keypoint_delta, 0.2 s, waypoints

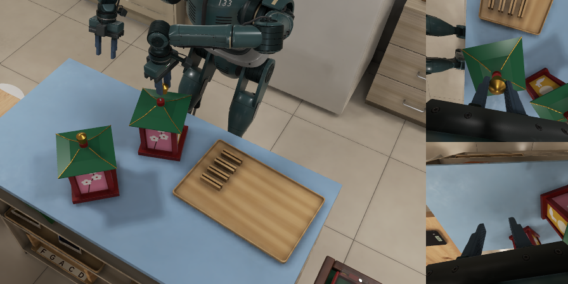R -342 1148 1284, -11 94 -33, 95 0 -32, 46. L -120 1070 1046, 1 100 0, -56 0 -83, 29. Base. Camera 1355, 3 79 61, 100 -3 0

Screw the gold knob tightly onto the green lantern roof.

R500500500 L488509506514500525481500478 B500500500
